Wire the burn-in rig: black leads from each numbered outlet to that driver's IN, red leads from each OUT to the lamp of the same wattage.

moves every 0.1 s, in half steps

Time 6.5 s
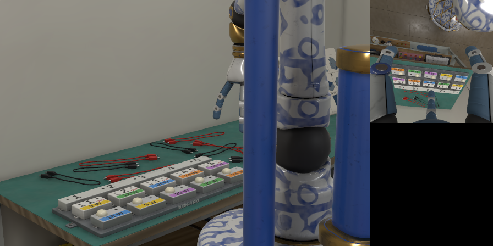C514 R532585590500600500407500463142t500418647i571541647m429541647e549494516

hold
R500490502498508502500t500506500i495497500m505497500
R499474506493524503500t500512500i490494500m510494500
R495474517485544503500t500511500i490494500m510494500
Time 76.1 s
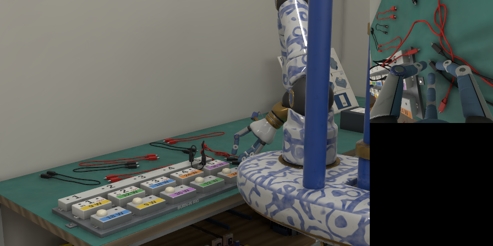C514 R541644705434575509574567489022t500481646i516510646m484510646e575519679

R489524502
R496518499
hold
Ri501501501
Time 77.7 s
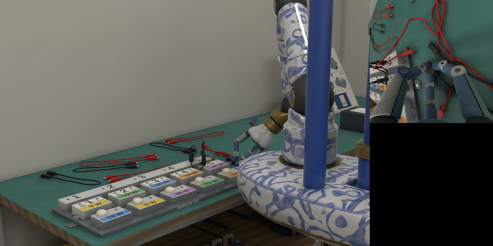C514 R540648705434574509574567489007t500489646i511503645m488503645e575522682

Ri484495491
Rt500512493i483494490m516495491
Rm517494490
Rt500512493i482493489m518493489
R500504500t500513493i480493488m519493488
R500500500i479492487m520492487
R500496500i478492486m521492486
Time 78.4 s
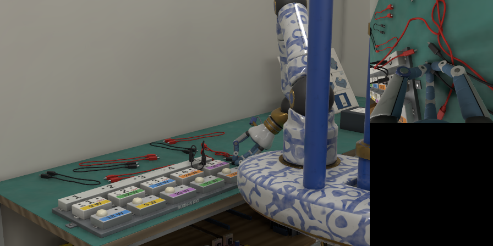C514 R540648705433574509573567489005t500491644i511502645m489503645e575522682

R502490498t500512493i477491485m522491485
R508482500i476490483m523490484
R516472499t500511493i475490482m525490483
R524462501t500511493i474490481m526490482
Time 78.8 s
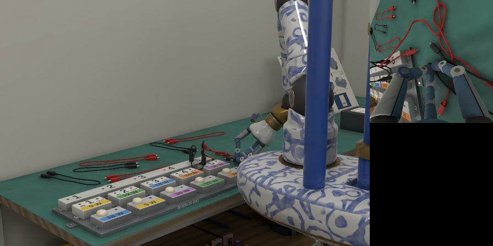C514 R541644705434575509574567489003t500494643i511502645m489503645e575519679

R540446502500498500500t500511494
R560430506
R578420507
R588416509i473490481
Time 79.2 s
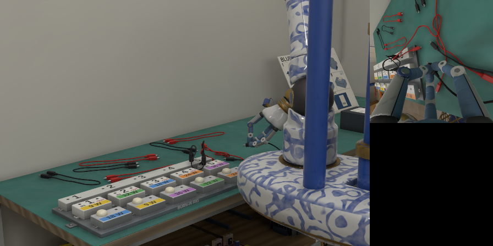C514 R553630706434574509574567490003t500494643i511502645m489503645e579510669

R591416512
R588416518
R577412522t500509495m527490481
R560408526498500498500
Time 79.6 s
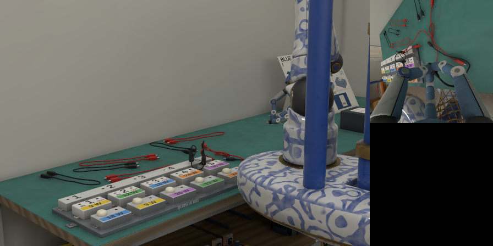C514 R571612710434574509574567490003t500494643i511502645m489503645e584504659

R528408534
R493412537
R451428531i472491480m527491481
R419448518502498500500
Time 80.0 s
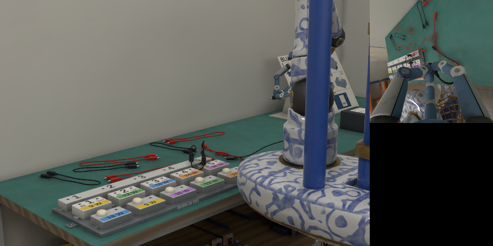C514 R571594717435575509574566489003t500494643i511502645m489503645e582500652

R403474497506490489500
R401496476513482478500
R396510459519474467500t500508496m528491480
R392520448522466460500
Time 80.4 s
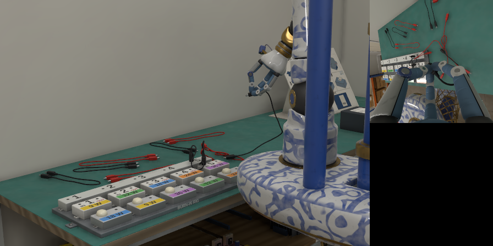C514 R550592713445583508584555504003t500494643i511503645m489503645e577496640

R391526442523458458500
R396530438521454457500
R398534437520452459500t500507496i471491479m529491480
R397536432522448462500
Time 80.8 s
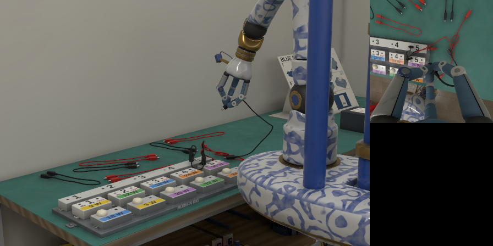C514 R528599700471595509589523540003t500494643i511503645m489503645e572495631

R402538431524446464500
R404540432527446467500
R404544432529444467500
R406546432531444469500
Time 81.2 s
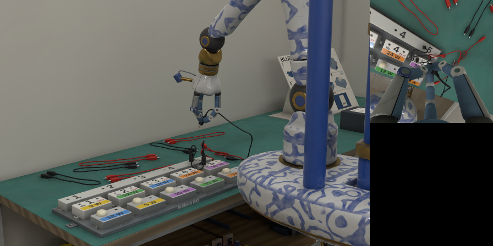C514 R508608685490597520567491574003t500494643i511503645m489503645e563496632

R411546433535448470500t500506497i470491478m529492479
R415548434538450471500
R422550440538454473500
R429550447536458475500i471492479
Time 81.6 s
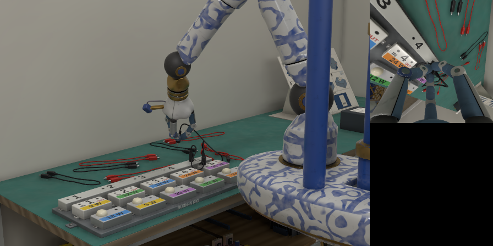C514 R490619671500590543531459586003t500494644i511503645m489503645e543502630

R444552456534464474500t500505497
R459550469529474477500t500505498
R477542483519482485500i470492478
R491530492511490494500
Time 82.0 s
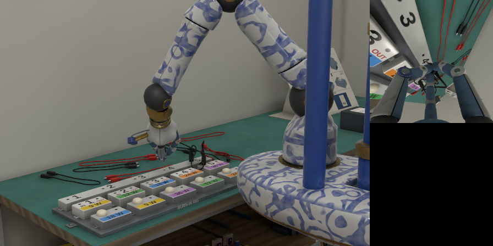C514 R481629665503579561505439579003t500494644i511503645m489503645e526512623

R499518496505496497500
hold
R500502500
hold
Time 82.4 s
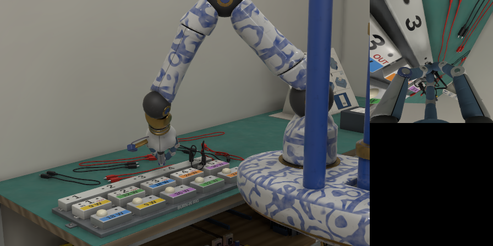C514 R481631664503578563503437578003t500494644i510503645m489503645e523514622

hold
hold
hold
R501500506498500502500m530492478
R502502513496500501500
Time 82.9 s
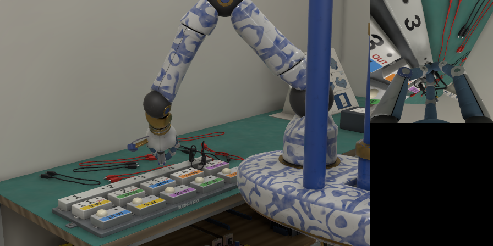C514 R481631665502578562503438578003t500494644i511503645m489503645e523514623

R502508511t500504498
R502516502
R500518500
R500514500
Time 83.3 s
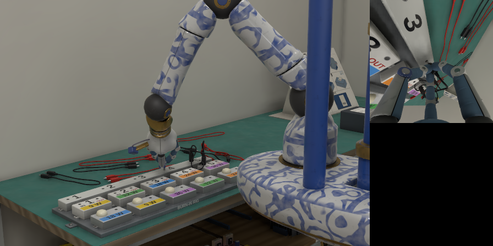C514 R481634666502579561503438579003t500494644i511503645m489503645e522515623

R500512500
R500514498
R500518500m530492478
R500518500i469492477
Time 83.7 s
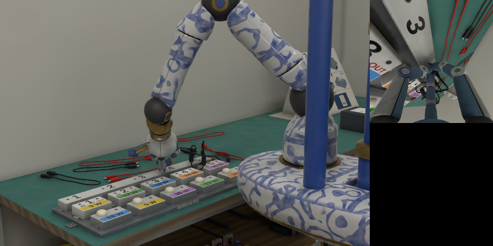C514 R481636666502579562503438578003t500495643i511504645m489504645e520517623

R500516502
Rt500502499m530491478
Rt500512492i476488483m524488484
hold
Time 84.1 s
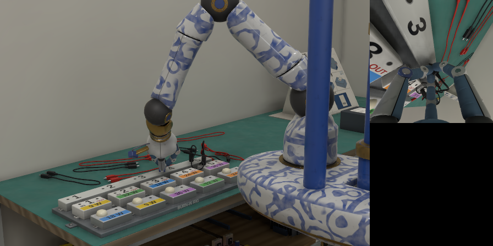C514 R481637665502578562503438578002t500497642i511504645m489505644e520517623

Rt500511493
hold
Rt500509494
hold
Rt500507496i481491488m519491489
R500504502t500502499i493497497m507497497
R500500500t500499500i500501500m500501500
R500496500t500498500i501501500m499501500
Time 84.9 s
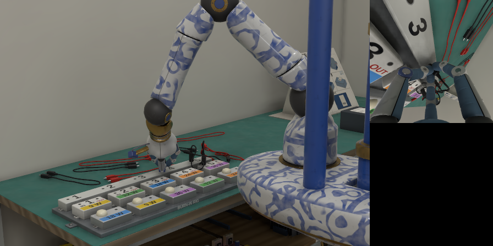C514 R481637665502579562503438579003t500497642i512504645m488505645e520517623

R500494502496500501500t500498500i501501500m499501500
R501488506475500501500t500497500i501501499m499501499
R504482511453500501500t500492502i504503500m496503500
R505478517440500502500t500489503i505505501m494505501
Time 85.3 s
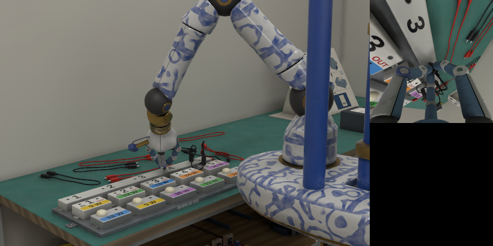C514 R481635666502588548503452588009t500493642i514505645m486506645e526513630

R501478516438500504500t500489503m495504501e569484612
R501480516438500504500t500492503i502503501m499502501e564500617
R501482516442500505500t500495502
R500488510462500505500
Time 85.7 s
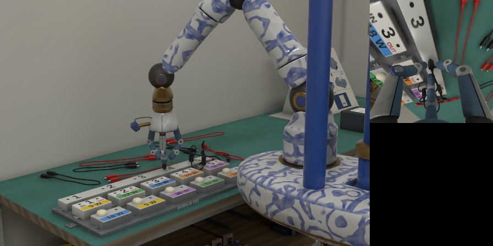C514 R482631668501600507504493600024t500481646i518510646m482510646e538512653

R499494504484500501500
hold
Rt500499500
hold
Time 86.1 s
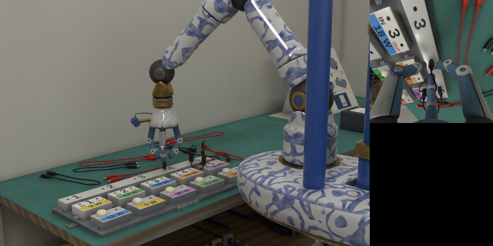C514 R481631668500600500504500600024t500480646i518510646m483510646e540513656

hold
hold
R500502500500500502500t500504500i496498500m504498500
R500504500
Rt500504500i496498500
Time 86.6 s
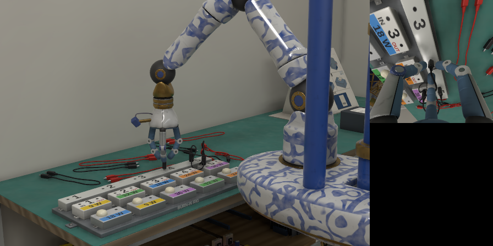C514 R481631668500600500504500600019t500482646i515509646m485509646e540513656

Rt500504500i496498500m504498500
Rt500504500i496498500m504498500
Rt500504500i496498500m504498500
Rt500504500i496498500m504498500
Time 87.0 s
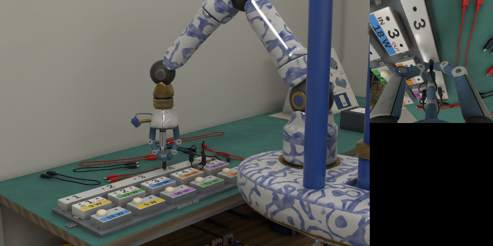C514 R481631668500600500504500600010t500487646i511506647m489507646e540513656

Rt500504500i496498500m504498500
Rt500504500i496497500m504498500
Ri500500499m505497500
Rt500501500i498499499m502499499
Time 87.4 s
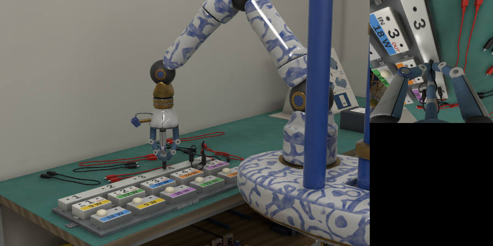C514 R481631668500600500504500600005t500490647i509505647m491505648e540513656

R500502498t500508496i489494494m510494494
R500504498t500514492i481490489m517490488
R500508498t500516491i479488486m520488486
R500512498t500517490i477487484m522487484
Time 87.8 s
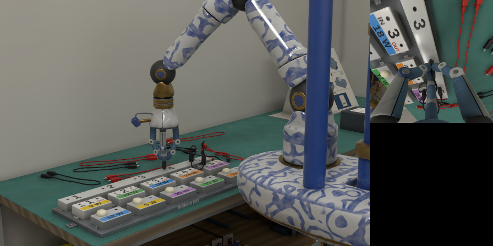C514 R481631668499600500504500600002t500491646i508505647m492505647e540513656

R500520498
R500526498
R501528496
R501528496
